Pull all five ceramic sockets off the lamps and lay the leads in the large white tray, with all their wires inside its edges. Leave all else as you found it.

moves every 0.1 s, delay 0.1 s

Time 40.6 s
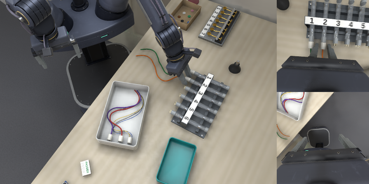C561 R424675381500600500406500466110e365599429 L538720384536591477447500415030e481613441

hold
hold
hold
L500499501500500500470
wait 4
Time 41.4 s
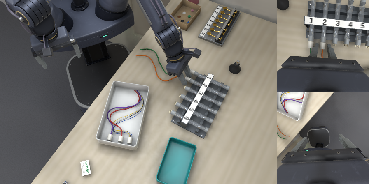C561 R424675381500600500406500466110e365599429 L538720384536591477447500415025e481613441

hold
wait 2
L497499501
L494499503
L490499506
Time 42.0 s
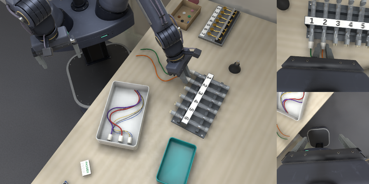C561 R425675381500600500406500466110e365599429 L538720384536591478447500415017e480613441

L485499509
L481496511500502501500
L483491510500505500500
L483480510500508500500
